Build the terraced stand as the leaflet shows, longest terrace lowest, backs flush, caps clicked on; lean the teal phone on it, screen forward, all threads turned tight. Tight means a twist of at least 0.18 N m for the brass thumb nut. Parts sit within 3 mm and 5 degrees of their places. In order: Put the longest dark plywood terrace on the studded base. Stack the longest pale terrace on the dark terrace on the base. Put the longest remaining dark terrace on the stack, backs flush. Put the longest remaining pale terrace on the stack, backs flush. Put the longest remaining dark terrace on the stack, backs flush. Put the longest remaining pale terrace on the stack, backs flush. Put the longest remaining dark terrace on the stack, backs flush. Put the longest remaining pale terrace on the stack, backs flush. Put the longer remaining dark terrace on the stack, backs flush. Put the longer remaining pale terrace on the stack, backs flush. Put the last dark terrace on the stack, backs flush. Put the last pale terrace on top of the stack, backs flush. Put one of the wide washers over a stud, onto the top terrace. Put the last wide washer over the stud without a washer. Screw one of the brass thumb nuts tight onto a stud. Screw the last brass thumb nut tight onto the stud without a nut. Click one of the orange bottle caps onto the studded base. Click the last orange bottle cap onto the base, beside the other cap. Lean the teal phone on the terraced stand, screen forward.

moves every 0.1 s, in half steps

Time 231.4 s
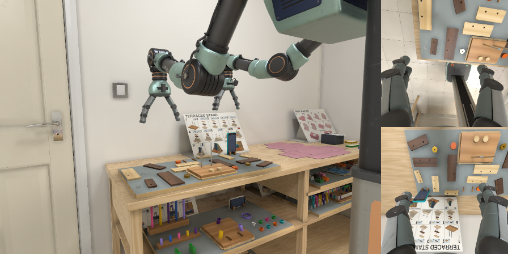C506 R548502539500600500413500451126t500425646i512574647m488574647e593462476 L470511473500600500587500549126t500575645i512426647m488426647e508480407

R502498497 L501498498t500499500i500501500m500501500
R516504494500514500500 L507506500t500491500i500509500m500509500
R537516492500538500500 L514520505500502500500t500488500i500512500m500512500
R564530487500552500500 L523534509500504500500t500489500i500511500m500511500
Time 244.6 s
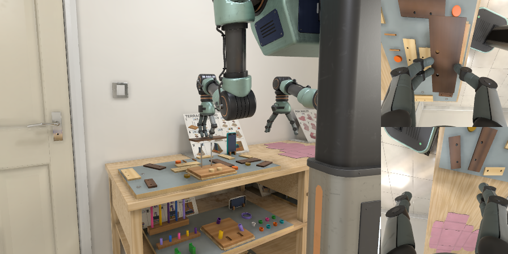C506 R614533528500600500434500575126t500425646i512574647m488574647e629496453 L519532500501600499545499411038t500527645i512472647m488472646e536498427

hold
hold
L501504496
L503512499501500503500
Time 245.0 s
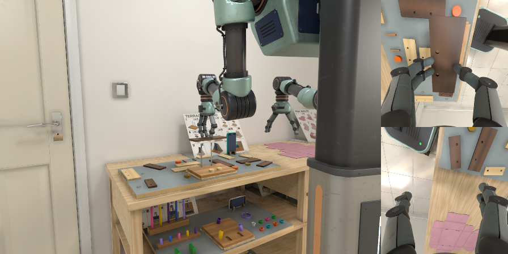C506 R615533528500600500434500575126t500425646i512574647m488574647e629496453 L519532500501600500545499411038t500527645i512472647m488472646e536498426

L504516501501502503500
L502514501
L501508498
L501502498502500501500
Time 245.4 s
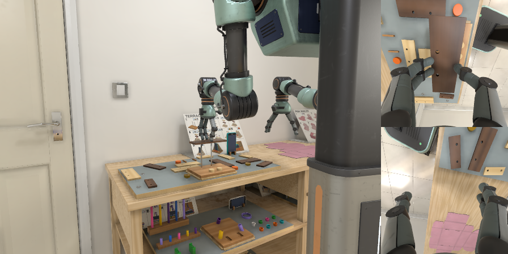C506 R615533528500600500434500575126t500425646i512574647m488574647e629496453 L520536500500600500545500411038t500527645i512472647m488472646e537498425

hold
R501498498
hold
L501500498
L500504500
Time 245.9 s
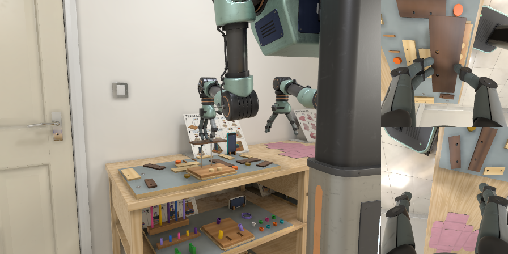C506 R615533528500600500434500575126t500425646i512574647m488574647e629496453 L520536501499600501545501411038t500527645i512472647m488472646e537498425

L498506499
L498506499
L501508498
L501508496
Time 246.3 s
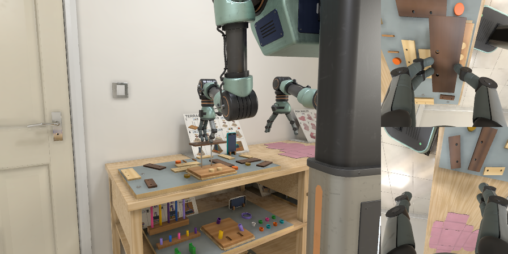C506 R615533528500600500434500575126t500425646i512574647m488574647e629496453 L519538501499600501545501411038t500527645i512472647m488472646e537498425

L501508496
L501508498
L501508498
L501508498
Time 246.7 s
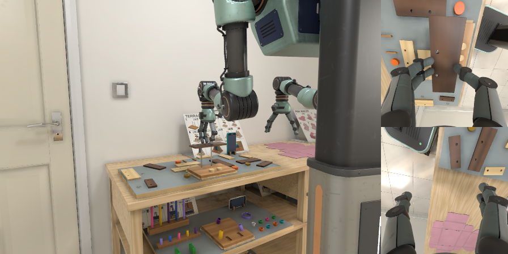C506 R615533528500600500434500575126t500425646i512574647m488574647e629496453 L519540501499600501545501411038t500527645i512472647m488472646e537499424

L501508498
L501508498
L501508498
L501506498
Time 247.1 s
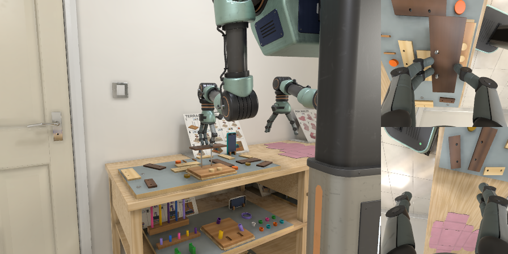C506 R615533528500600500434500575126t500425646i512574647m488574647e629496453 L519542501499600501545501411038t500527645i512472646m488472646e537499424

L501506498
hold
hold
hold
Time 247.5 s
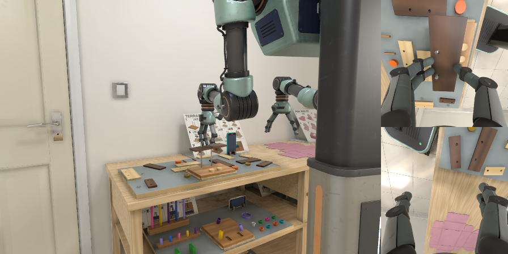C506 R615533528500600500434500575126t500425646i512574647m488574647e629496453 L519543501500600501545501411039t500527645i512472646m488472646e537499424

hold
hold
L501516496
L501538498
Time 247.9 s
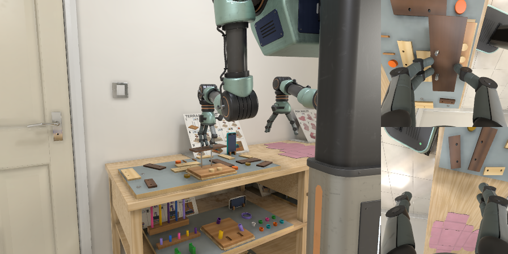C506 R615533528500600500434500575126t500425646i512574647m488574647e629496453 L520544501499600501545501411039t500527645i512472646m488472646e537499423

L501558498
L501566498
L501566498500498500500
L501558498
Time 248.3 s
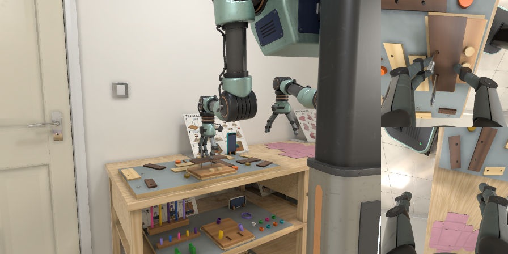C506 R615533528500600500434500575126t500425646i512574647m488574647e629496453 L520558501499600500545500411039t500527645i512472646m488472646e535499422

L499544497500500500500
L499528496
L501514496
Lt500481493i500515496m500515496
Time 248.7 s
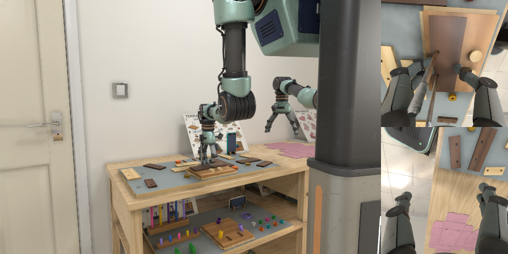C506 R615533528500600500434500575126t500425646i512574647m488574647e629496453 L519565501499600500545500411039t500527645i512472646m488472646e535499422

L501500498t500487496i500511498m500511498
Lt500498499i500502499m500502499
Lt500506500i500496500m500496500
Lt500508500i500495500m500495500
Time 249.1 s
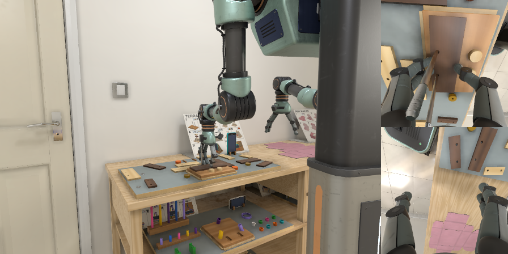C506 R615533528500600500434500575126t500425646i512574647m488574647e629496453 L519565501499600500545500411040t500528645i512471646m488471646e535499423

Lt500508501i500495501m500494501
L501498498t500503501
Li500499500m500499500
hold
hold
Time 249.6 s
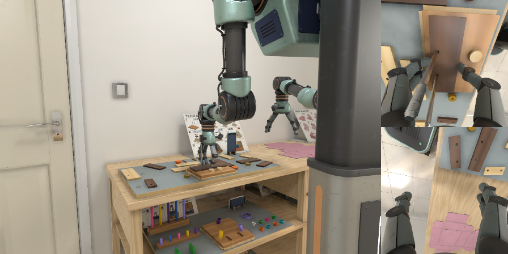C506 R615533528500600500434500575126t500425646i512574647m488574647e629496453 L519565501499600500545500411051t500534646i512467647m488466647e534499422

L501474498
L501448498
L501424498
L499410497
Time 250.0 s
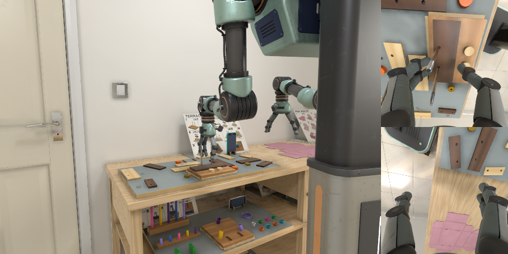C506 R615533528500600500434500575126t500425646i512574647m488574647e629496453 L519553500499600500545501411051t500534646i512467647m488466647e535499422

L494402498
L482412498498496499500t500504500i500496500m500496500
L447450496498480499500
L414492492500460500500
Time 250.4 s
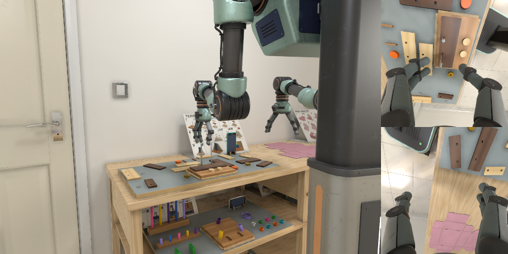C506 R615533528500600500434500575126t500425646i512574647m488574647e629496453 L512539500499600500554500416057t500537646i512464647m488464647e530499424

L397518488500450500500
L397522488500450500500
L397524488500450500500
L399524489500450500500
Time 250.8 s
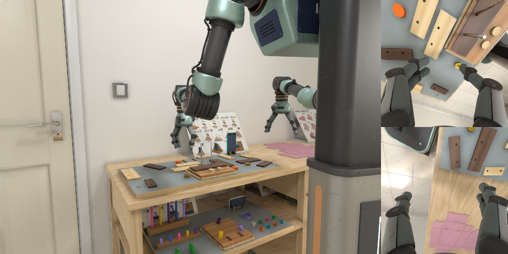C506 R614533528500600500434500575126t500425646i512574647m488574647e629496453 L490544498500600499581500441058t500538646i512463646m488463646e507497421

L401524488502450501500
L399524489502448501500
L397524488502448501500
L399522489500450500500
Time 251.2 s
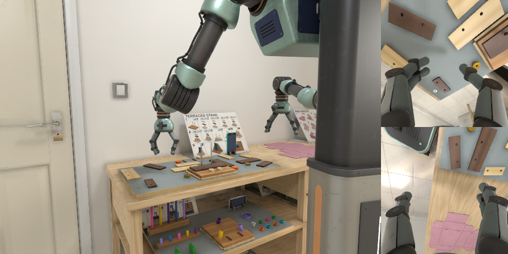C506 R614533528500600500434500575126t500425646i512574647m488574647e629496453 L468550496500600500597500476058t500538646i512463646m488463646e491490419

L401524490500450500500
L402524490502450501500
L401524490501450503500
L403524488501452503500
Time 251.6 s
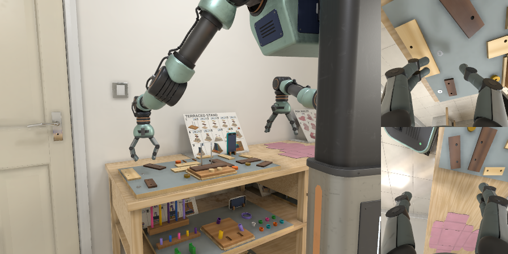C506 R614533528500600500434500575126t500425646i512574647m488574647e629496453 L446556494500600500599500512058t500538646i512463646m488463646e482484423

L411528491501450503500
L421532492500450500500
L454532494500462500500
L482530496499476502500
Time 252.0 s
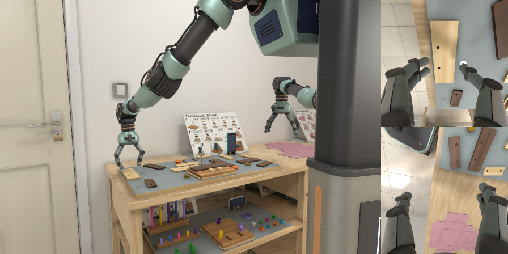C506 R614533528500600500434500575126t500425646i512574647m488574647e629496453 L432563493501600499591499542058t500538646i512463647m488463646e478478433

L499518497
L503504499501498503500
L503496497501500503500
hold
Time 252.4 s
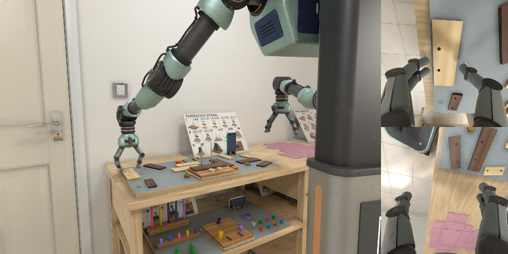C506 R614533528500600500434500575126t500425646i512574647m488574647e629496453 L432565493500600500589500545058t500538646i512463647m488463646e479478435

hold
L501508503
L502516507
L504518508
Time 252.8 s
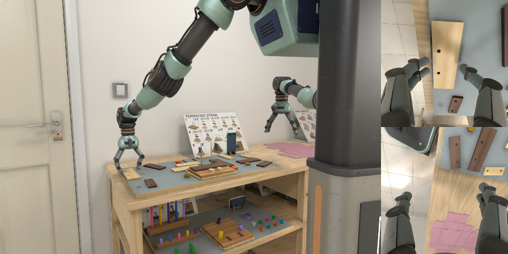C506 R614533528500600500434500575126t500425646i512574647m488574647e629496453 L431567494500600500589500545058t500538646i512463646m488463646e479477438

L504514501
L503510497
L503506497
L503502499
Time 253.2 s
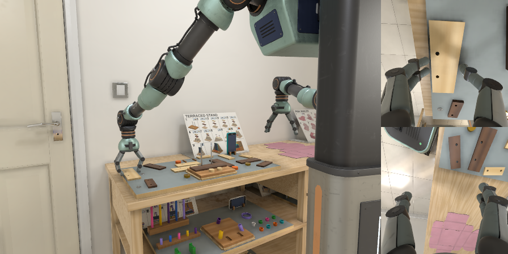C506 R614533528500600500434500575126t500425646i512574647m488574647e629496453 L432570494500600500589500545058t500538646i512463646m488463646e480475442

hold
hold
Lt500496500i500504500m500504500
Lt500495500i500505500m500505500
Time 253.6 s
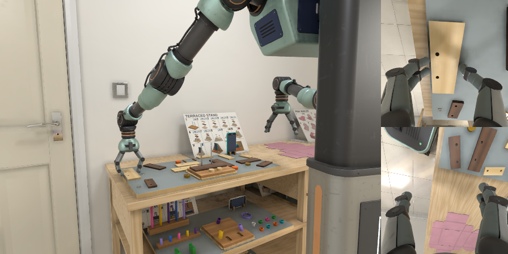C506 R614533528500600500434500575126t500425646i512574647m488574647e629496453 L432570494500600500589500545055t500536646i512465647m488464647e480475442

Lt500495500i500505500m500505500
Lt500495500i500505500m500505500
Lt500499500i500501500m500501500
Lt500494498i500504499m500504499
hold
Lt500494499i500505499m500505499
hold
Lt500496500
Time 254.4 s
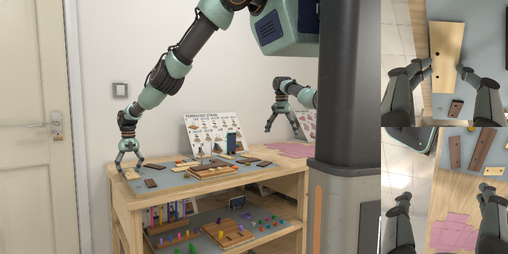C506 R614533528500600500434500575126t500425646i512574647m488574647e629496453 L432570494500600500589500545044t500530645i512469646m488469646e480475442

Lt500496500i500504500m500504500
Lt500495500i500504500m500504500
Lt500494499i500505500m500505500
Lt500494498i500506499m500506499
